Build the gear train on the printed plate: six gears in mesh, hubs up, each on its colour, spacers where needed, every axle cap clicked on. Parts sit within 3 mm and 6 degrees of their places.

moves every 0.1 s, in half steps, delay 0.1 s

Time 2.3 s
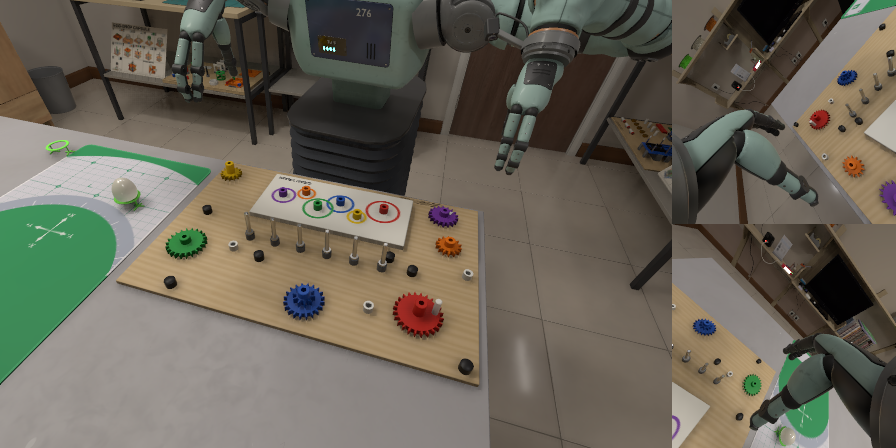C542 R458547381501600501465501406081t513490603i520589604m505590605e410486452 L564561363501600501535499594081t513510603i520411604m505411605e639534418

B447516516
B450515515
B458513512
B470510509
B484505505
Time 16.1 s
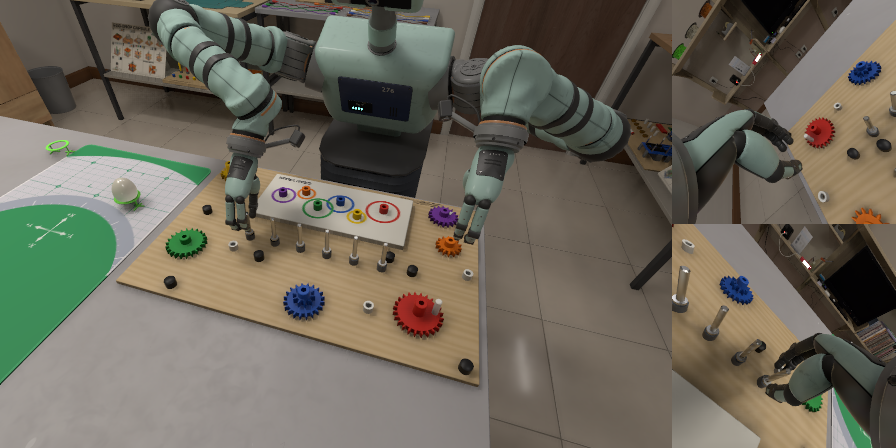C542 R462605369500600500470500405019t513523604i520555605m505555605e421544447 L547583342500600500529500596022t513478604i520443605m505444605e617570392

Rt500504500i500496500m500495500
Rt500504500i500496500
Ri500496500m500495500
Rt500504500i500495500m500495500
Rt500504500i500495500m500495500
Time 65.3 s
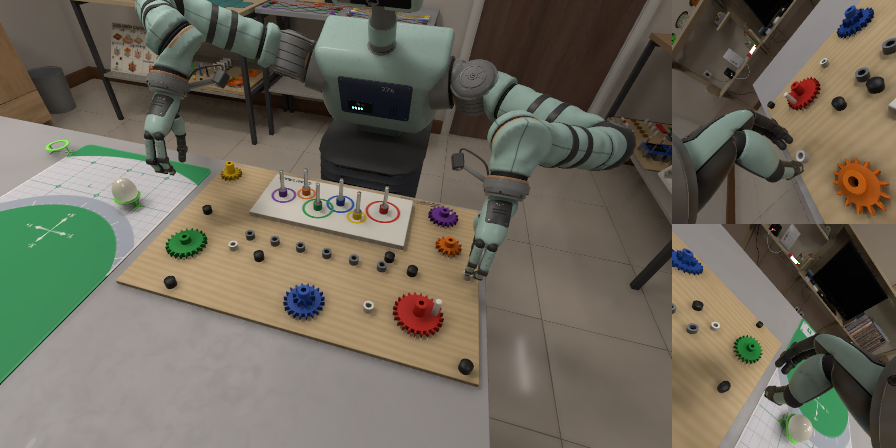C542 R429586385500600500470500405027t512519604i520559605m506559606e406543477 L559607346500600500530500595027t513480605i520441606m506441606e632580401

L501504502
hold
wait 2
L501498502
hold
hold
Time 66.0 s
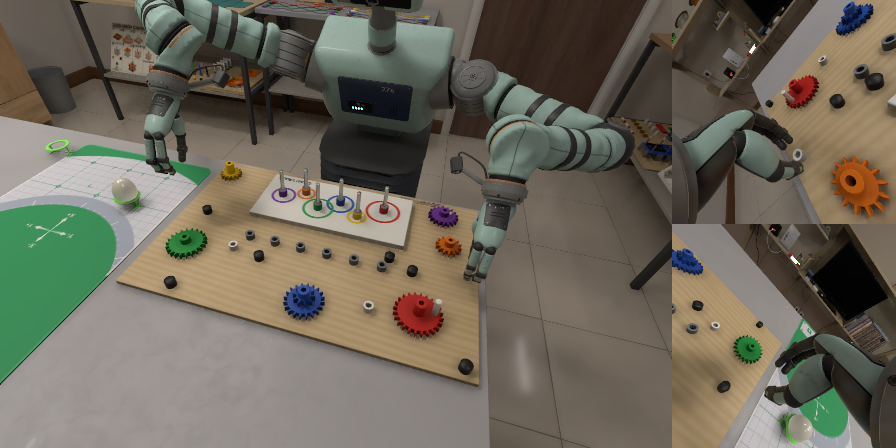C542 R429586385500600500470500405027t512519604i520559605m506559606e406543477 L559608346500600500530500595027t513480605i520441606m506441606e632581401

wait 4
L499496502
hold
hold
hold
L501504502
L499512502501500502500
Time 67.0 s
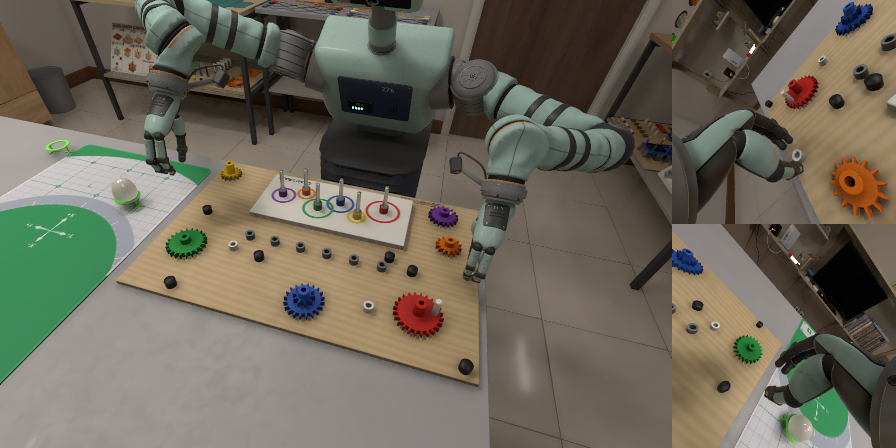C542 R429586385500600500470500405027t512519604i520559605m506559606e406543477 L559608346500600500530500595027t513480605i520441606m506441606e632581401

L499516502
L501514502
L501508502
hold
L501498502
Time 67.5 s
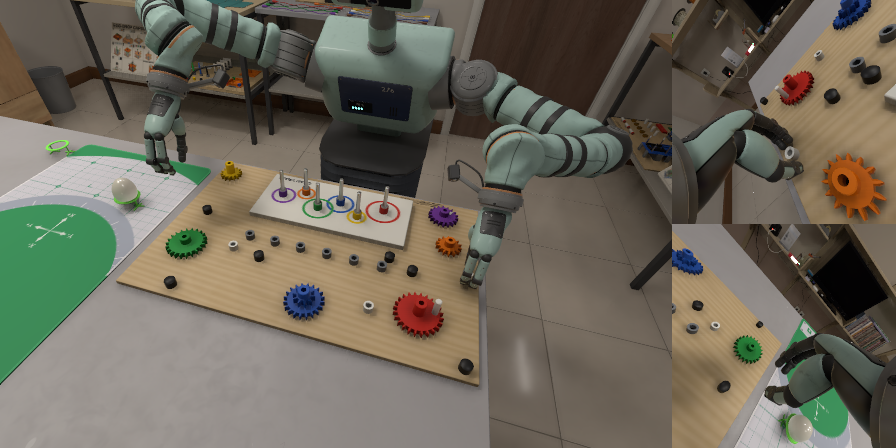C542 R429586385500600500470500405027t512519604i520559605m506559606e406543477 L559612346499600500530500595027t513480605i520441606m506441606e632583401

Lt500495500i500505500m500504500
Lt500493500i500507500m500506500
hold
Lt500494500i500507500m500506500
Lt500495500i500507500m500506500
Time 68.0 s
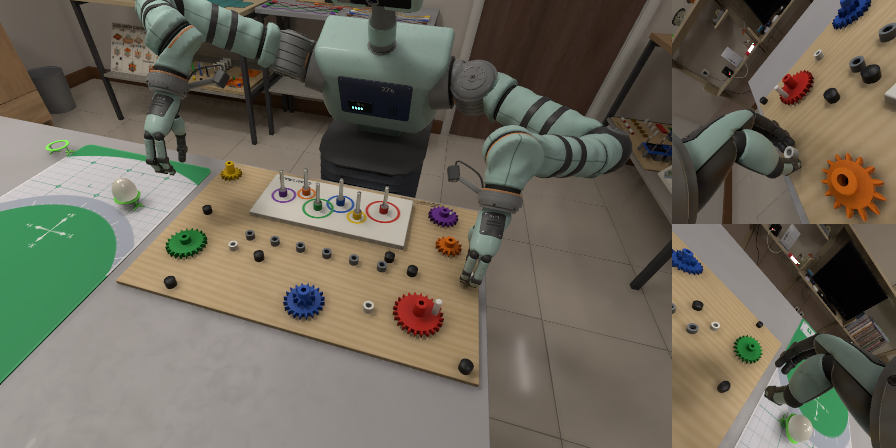C542 R429586385500600500470500405027t512519604i520559605m506559606e406543477 L559612346500600500530500595015t513474605i520447606m506446606e632583401

Lt500495500i500507500m500506500
Lt500498499i500503499m499502499
Lt500494498i500503498m499502498
hold
hold
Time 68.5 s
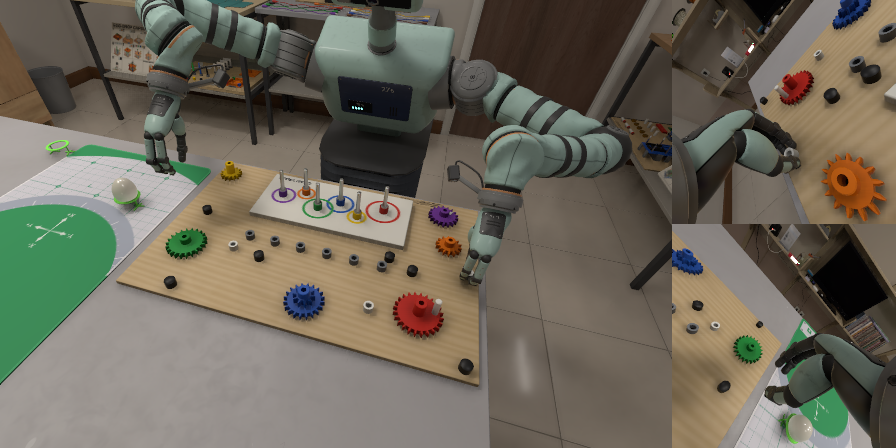C542 R429586385500600500470500405027t512519604i520559605m506559606e406543477 L559612346500600500530500595010t512473605i520451606m505449605e632583401

hold
L495474506
L485452513498500499500
L460442526
L435444542
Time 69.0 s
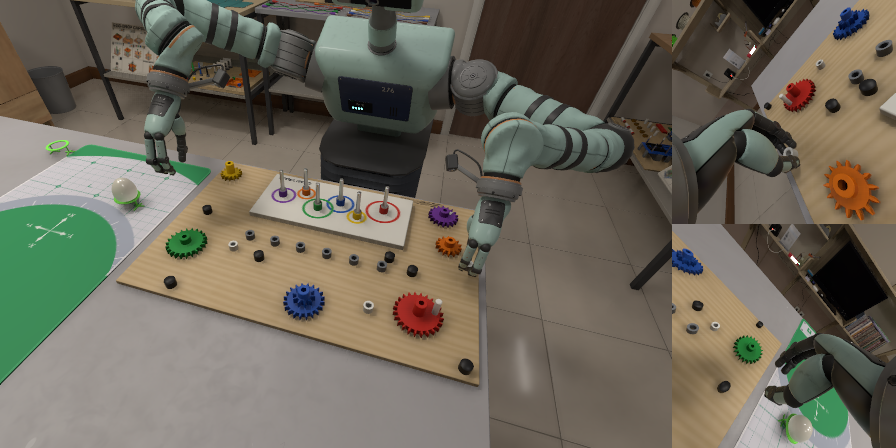C542 R430586385500600500470500405027t512519604i520559605m506559606e406543477 L556606348500600499530501595009t512472605i521451605m505449605e631581400

L422452548
L417460551
L416466554
L414470554
L414474554e414478469
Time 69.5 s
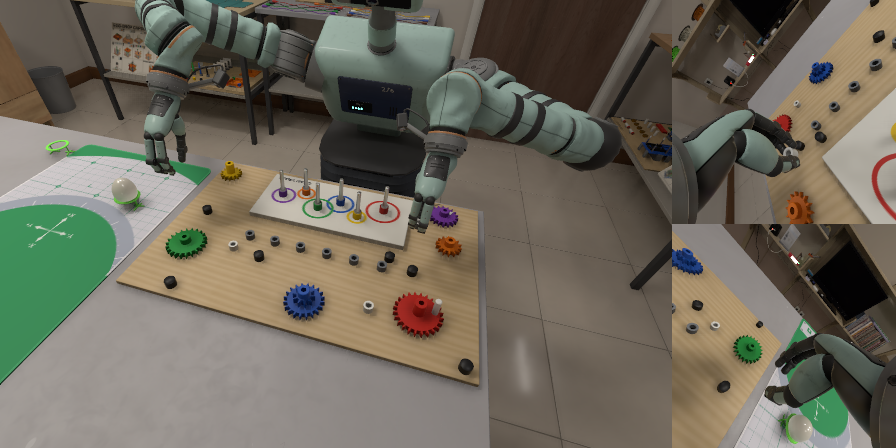C542 R429586385500600500470500405027t512519604i520559605m506559606e406543477 L534595362500600499530501595009t512472605i521451605m505449605e615574391

L414478554e411478474
L412482555e409474481
L412484557501500502500t502495498e409472487
L414484556e407472494
L416488554e408476500
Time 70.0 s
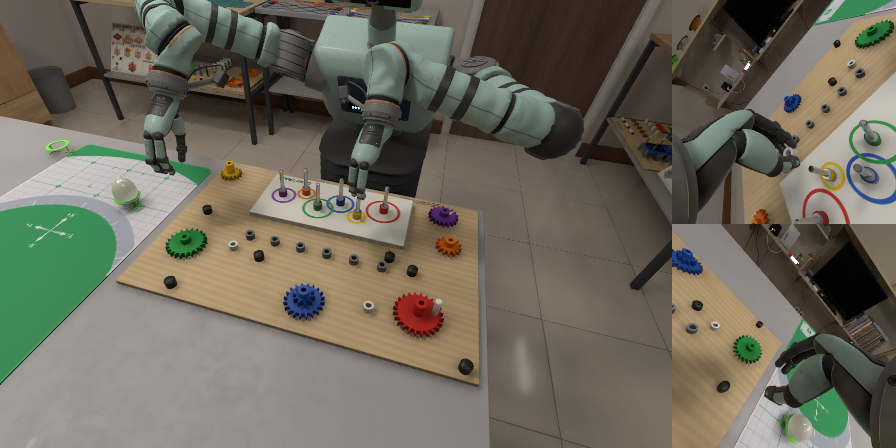C542 R429586385500600500470500405027t512519604i520559605m506559606e406542477 L510591377500600499530501595009t513472604i521451605m505449605e591565385

L423494550e414484504
L436500544e427494507
L460508528501500502500e456506505
L485510513e482514501
L499506504
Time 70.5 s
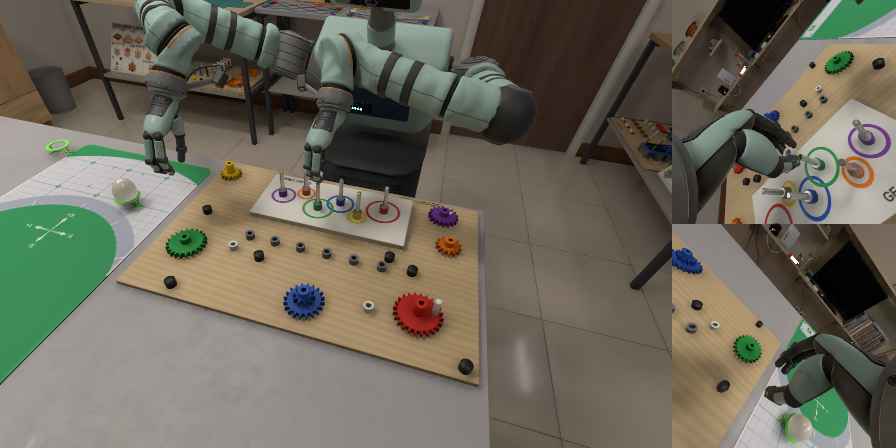C542 R429586385500600500470500405027t512519604i520559605m506559606e406543477 L493591387500600500529500596009t513472604i521451605m505449605e571559387

L502500501
hold
hold
hold
Lt500496499i499503499
hold
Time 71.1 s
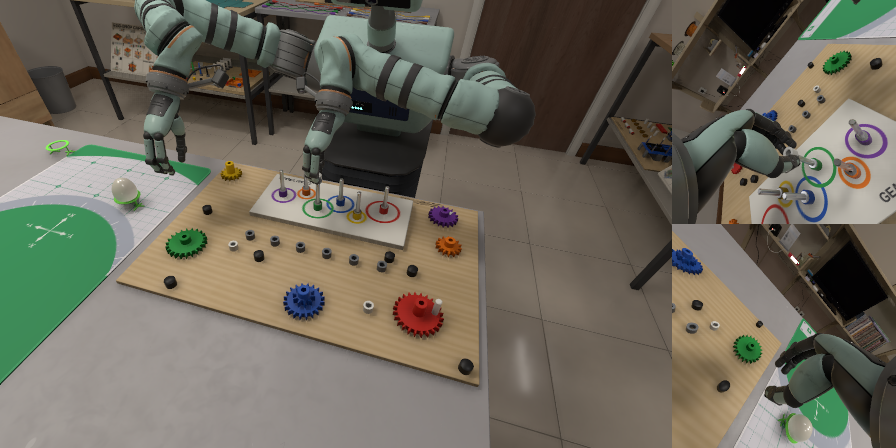C542 R429586385500600500470500405027t512519604i520559605m506559606e406543477 L493592387500600500530500595009t513472604i521451605m505449605e570560386

hold
hold
hold
L504496501
hold
hold
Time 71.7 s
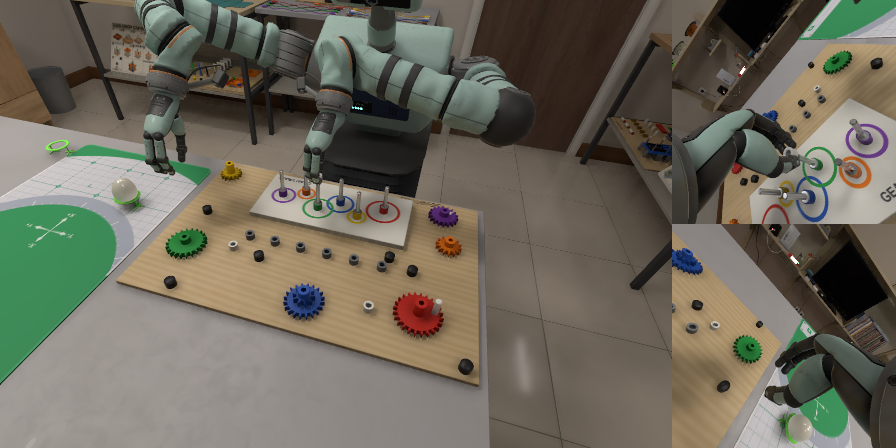C542 R429586385500600500470500405027t512519604i520559605m506559606e406543477 L493592387500600500530500595009t513472604i521451605m505449605e570560386

hold
L501500502
L501502504
L503504503
L502508501
L502510501
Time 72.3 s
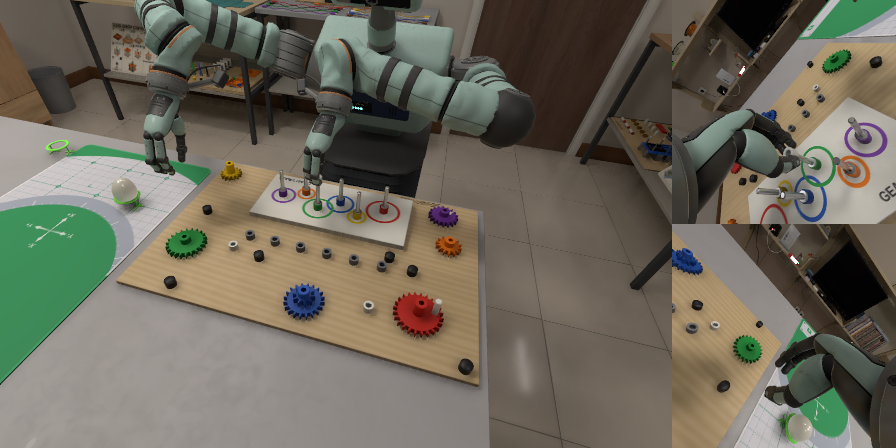C542 R429586385500600500470500405027t512519604i520559605m506559606e406543477 L493593387500600500530500595009t513472604i521451605m505449605e570561386

L502510501
L502512501
L502516501
L503524503
L503530503
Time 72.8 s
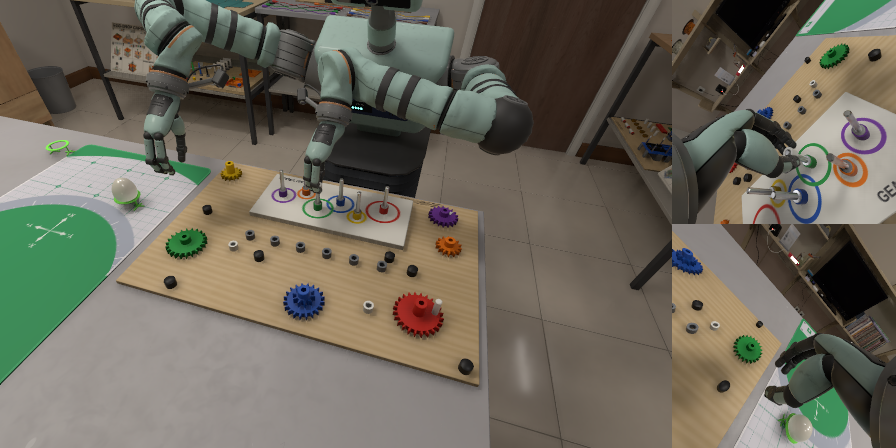C542 R429586385500600500470500405027t512519604i520559605m506559606e406543477 L493598387500600500530500596009t513472604i521451605m505449605e571564386

L501528502
L501522502t499495499e497532497
L502514501
L502506501
hold
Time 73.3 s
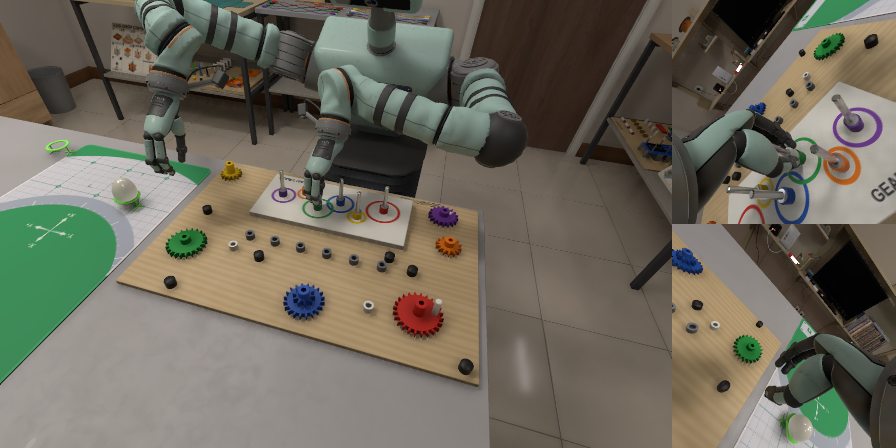C542 R429586385500600500470500405027t512519604i520559605m506559606e406543477 L493605387500600500530500595009t512472604i520451605m505449605e570569385

hold
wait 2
Lt500498500i500501500m500501500
Lt500499500i500500501m500500501
Lt500501500i500499500m500499500
Lt500502500i500498500m500498500
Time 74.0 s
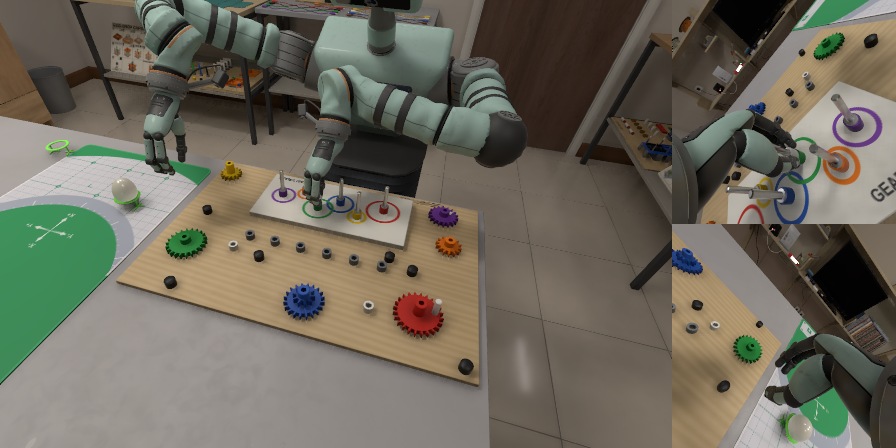C542 R429586385500600500470500405027t512519604i520559605m506559606e406543477 L493605387500600500530500595010t512472605i521451606m505448606e570570385

L502498501t500503499i500497499m500497499
Lt500503500i500497500m500497500
Lt500507500i500491500m500493500
Lt501506500m500495500
hold
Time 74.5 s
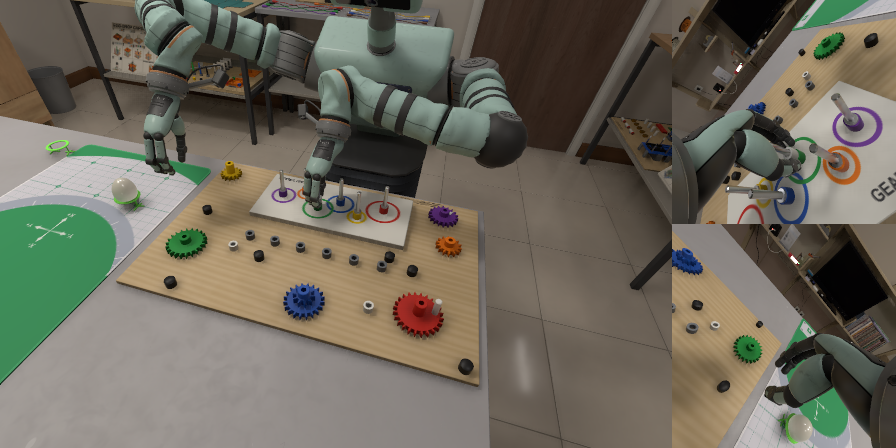C542 R429586385500600500470500405027t512519604i520559605m506559606e406543477 L493605387500600500530500595021t512478605i521445606m505443606e570570385

Li499498500
hold
hold
L502482501502500499500
L502458501
L502442501
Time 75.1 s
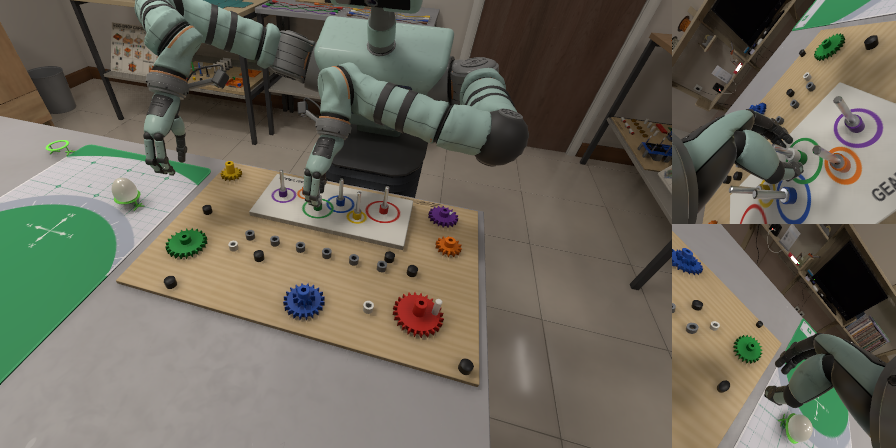C542 R429586385500600500470500405027t512519604i520559605m506559606e406543477 L493603387500600501530499595027t513481604i520441605m505441605e570569385

L502436501
L508448485
L519472457e524514495
L530494433e533542490
L538506416e536552489
